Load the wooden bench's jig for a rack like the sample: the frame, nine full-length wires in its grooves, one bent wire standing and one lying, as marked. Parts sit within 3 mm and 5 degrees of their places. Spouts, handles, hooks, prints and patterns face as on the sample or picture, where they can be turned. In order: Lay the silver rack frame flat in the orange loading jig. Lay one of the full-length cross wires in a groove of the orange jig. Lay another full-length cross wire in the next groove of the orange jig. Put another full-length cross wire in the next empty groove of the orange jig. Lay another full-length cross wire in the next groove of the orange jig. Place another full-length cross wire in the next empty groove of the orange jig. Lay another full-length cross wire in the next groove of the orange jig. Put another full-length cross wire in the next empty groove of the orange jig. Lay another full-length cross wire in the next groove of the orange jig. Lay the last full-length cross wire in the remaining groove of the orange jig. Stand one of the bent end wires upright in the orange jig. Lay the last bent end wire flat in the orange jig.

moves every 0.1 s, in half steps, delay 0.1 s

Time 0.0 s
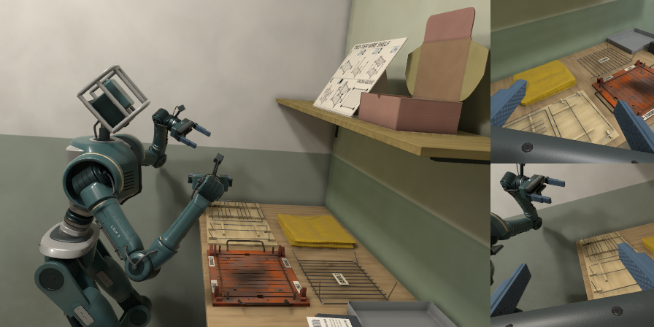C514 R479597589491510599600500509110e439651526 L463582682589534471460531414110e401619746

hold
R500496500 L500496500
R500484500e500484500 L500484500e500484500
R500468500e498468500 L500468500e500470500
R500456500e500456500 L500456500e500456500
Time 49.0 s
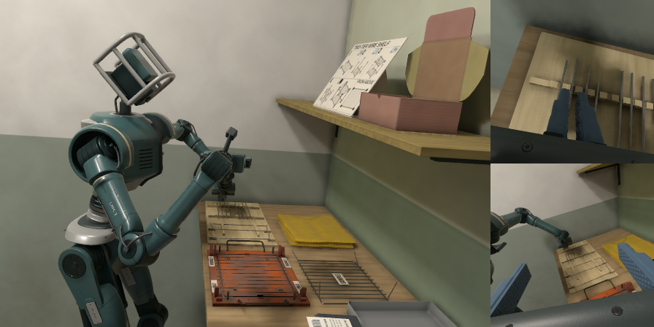C514 R495571550511510599599500488110e443625496 L486668746492576564599500513010e434580728

L500524500
L500512500
L500506500
hold
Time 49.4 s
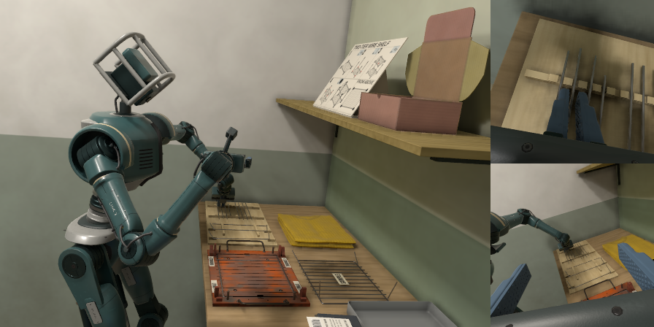C514 R495571550511510599599500488110e443625496 L486674746492578563599500513010e436582727

hold
L502500500500500500490
hold
hold
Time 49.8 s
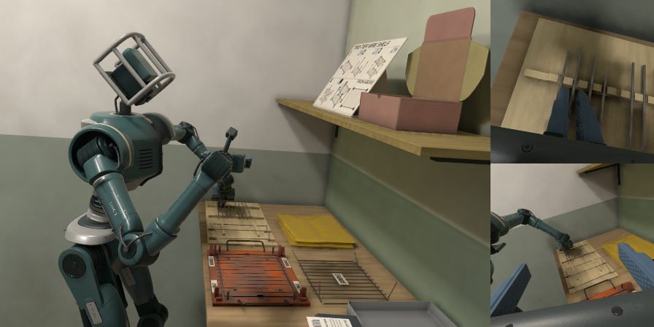C514 R495571550511510599599500489110e443625496 L486674746492578563599500513007e436582727

hold
hold
hold
L498478500
L501454496
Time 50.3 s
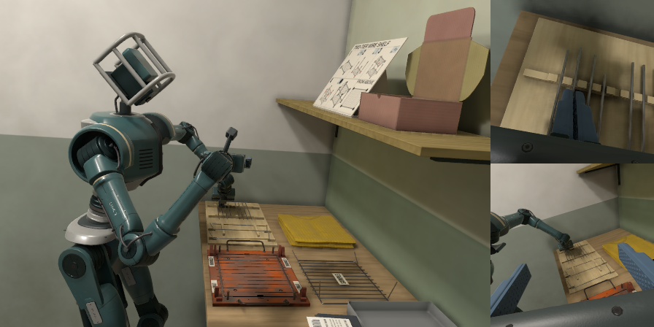C514 R495571550511510599599500489110e443625496 L486674746492578563599500513002e436582727

L507438479500506500500
L517434456500514500500
L525456429500522500500
L534482408500528500500
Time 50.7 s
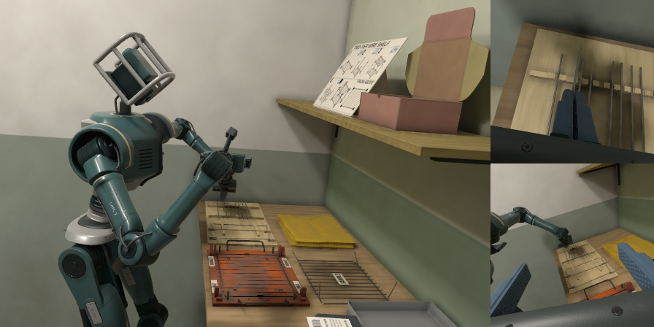C514 R495571550511510599599500489110e443625496 L488660739497578563600499505002e431578728

L538498398500530500500
L538502394500532500500
L538502394500534500500
L538502394500532500500e556524478
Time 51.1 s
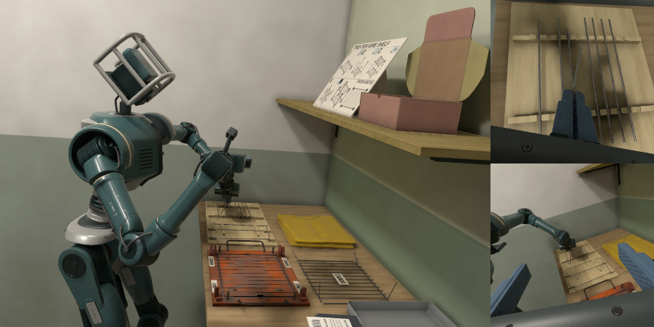C514 R495571550511510599599500489110e443625496 L497660716512577562598499481002e438582726

L536502394498532502500e558520474
L538500394498532502500
L536500394500532500500
L536500394500532500500
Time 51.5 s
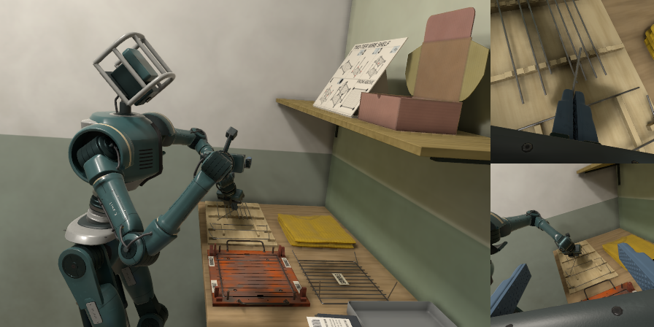C514 R495571550511510599599500489110e443625496 L505660693526578557591500458002e451587721

L536502394500532500500
L536500394498532500500
L536500392498534500500e559516444
L536500394500532500500
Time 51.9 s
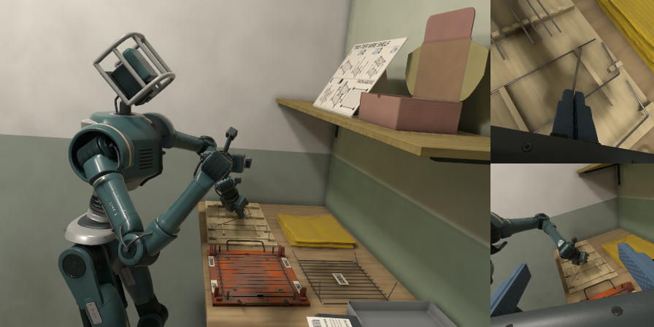C514 R495571550511510599599500488110e443625496 L513660669540578548578500437002e464594711

L536500392500532500500
L534500392498534500500
L534500392498534500500
L534500392500532500500e543506432
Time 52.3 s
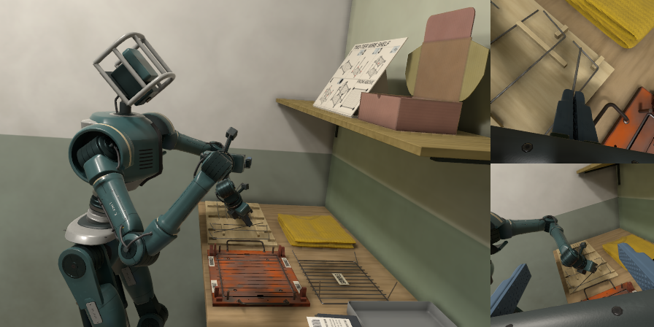C514 R495571550511510599599500488110e443625496 L521660645550578537559500419002e476597698

L535500390500532500500e541500429
L535500390498532500500
L534500392498532500500
L532502394500534500500
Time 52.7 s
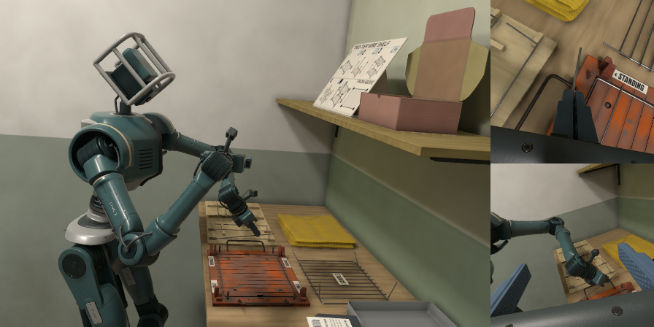C514 R495571550511510599599500488110e443625496 L529660621558578523538500407002e484598682

L529506399500532500500
L526512411498526500500
L519522442498518500500
L508530471500510500500
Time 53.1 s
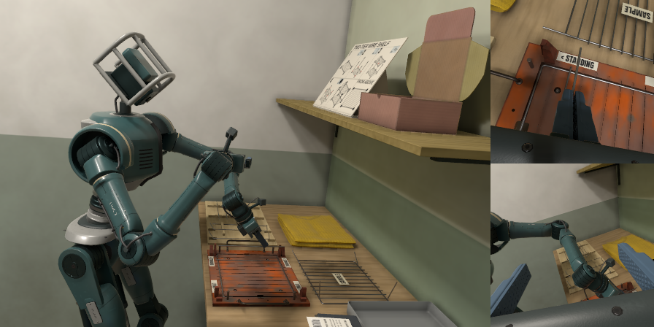C514 R495571550511510599599500488110e443625496 L535662600561578510517499401002e489600668

L501522490
hold
hold
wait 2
L496514501498500500500
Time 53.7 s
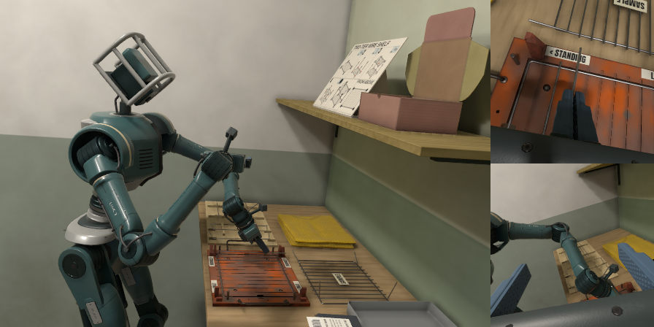C514 R495571550511510599599500489110e443625496 L535665598562578509515500401002e488602664

L494528501498502500500e498506498
L494536501e496510497
L494538499
L496534501
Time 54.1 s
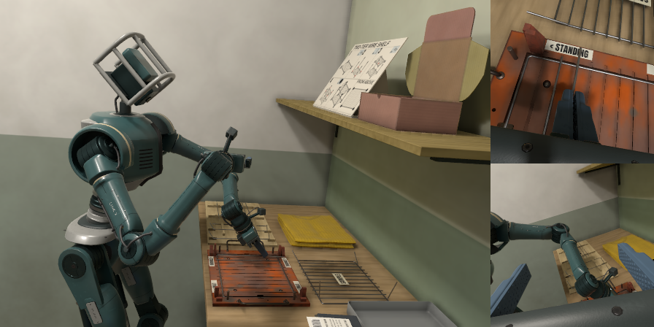C514 R495571550511510599599500489110e443625496 L535670598562578508514499401002e488603664

L500522500
L500512500
L500506500500500500510
L500502500500500500506
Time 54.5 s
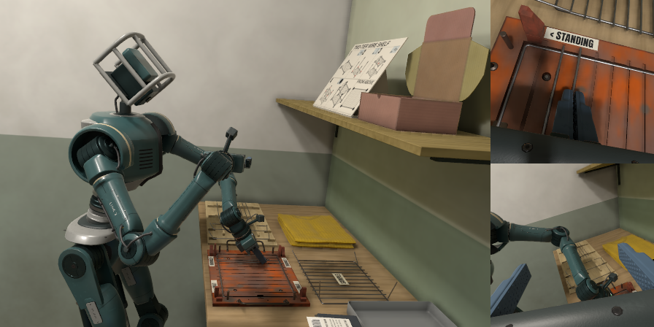C514 R495571550511510599599500489110e443625496 L534676598562578508514499401002e487606663

hold
hold
hold
hold
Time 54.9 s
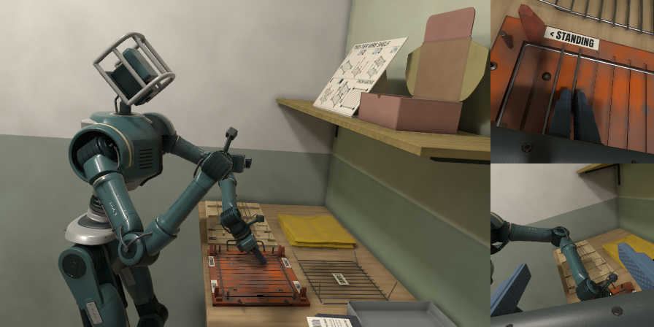C514 R495571550511510599599500489110e443625496 L534676598562578508514499401006e487607663

L500478500500500500505
L499456504
L495438521500494500500
L486436542500486500500
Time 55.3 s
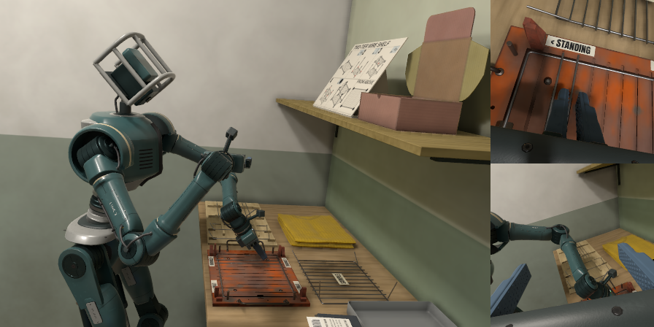C514 R495571550511510599599500489110e443625496 L534670599562578508514499401011e487604664

L477454569500478500500
L470480595502472500500e487488561
L466494606502468498500e482490564
L466498608502468498500
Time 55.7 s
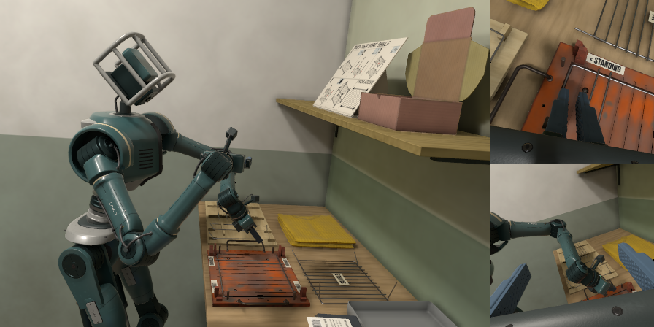C514 R495571550511510599599500489110e443625496 L528661616560578519531499405011e486600676

L464500608502468498500
L464498606502466498500
L464498606502466500500
L464500606502468500500
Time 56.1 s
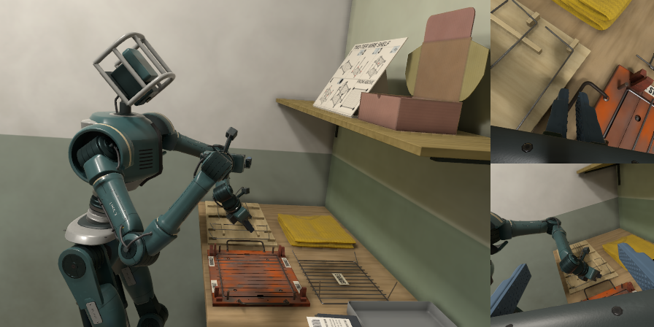C514 R495571550511510599599500489110e443625496 L520661639554577534554500416011e480599690

L464498606502468500500e459484561
L462498606502468498500e457480558
L462498604502468498500
L462500604502468500500
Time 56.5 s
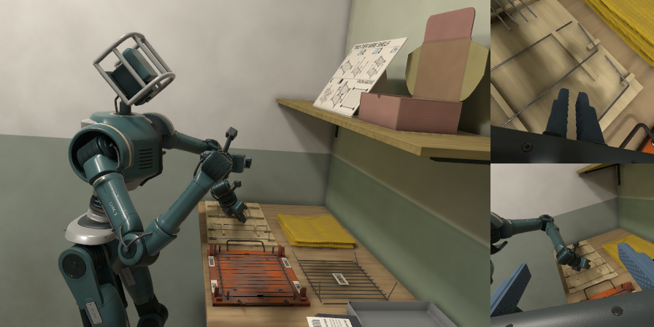C514 R495571550511510599599500489110e443625496 L512661663545576547573500431011e470596704

L462498606502468500500
L460498603502468500500
L462498604502468498500
L462498604502468498500
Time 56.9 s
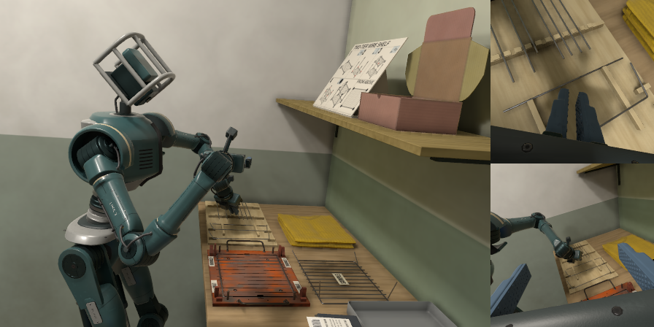C514 R495571550511510599599500489110e443625496 L503660686532576557587501451011e457592716

L460498603502468500500
L460498601502468500500
L460498603502466498500
L460498601502468498500
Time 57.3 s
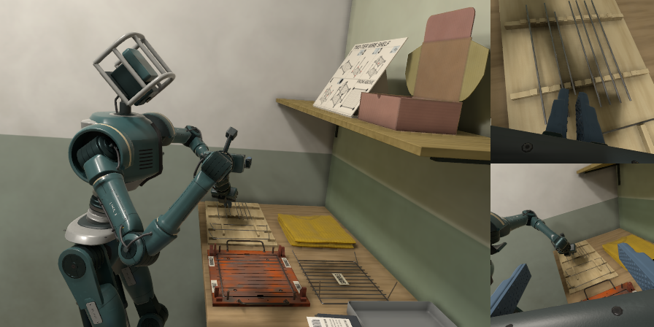C514 R495571550511510599599500489110e443625496 L494660709517575564597501474011e444585724

L462496602502468500500
L461498599502468500500
L464500594502470500500
L467502582502474498500
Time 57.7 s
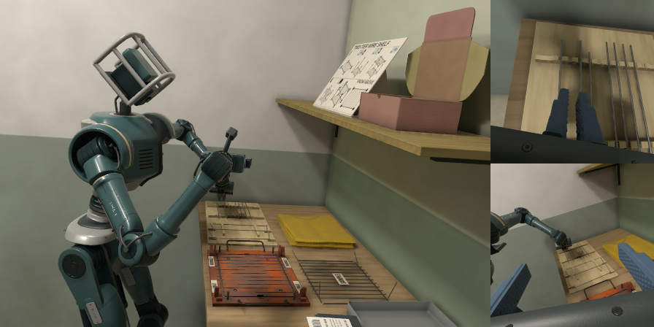C514 R495571550511510599599500489110e443625496 L486659731501574568600500499011e433579728

L475508559500482498500
L484514536500488500500
L493510519
hold
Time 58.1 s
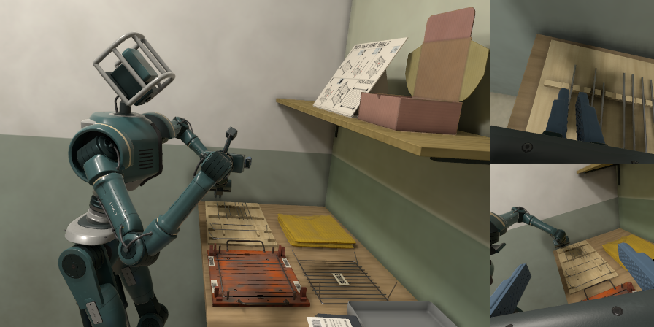C514 R495571550511510599599500488110e443625496 L481661743492573567599500511011e429577729

hold
hold
L502516500496500499500
L504532501490500499500
L504544501490500499500
